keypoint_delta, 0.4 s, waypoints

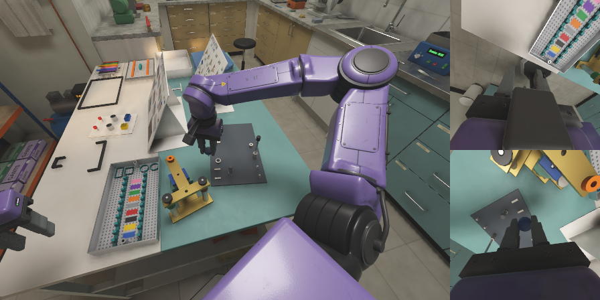R -56 447 394, 1 100 1, -98 1 20, 26. L -402 399 111, 0 100 0, 86 0 51, 42. Base. Head -40 49. Camera 600, 0 75 66, 100 0 0

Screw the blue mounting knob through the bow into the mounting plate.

R421471434492501504506501490 L500500500500500500500500500 B500500500 E500500
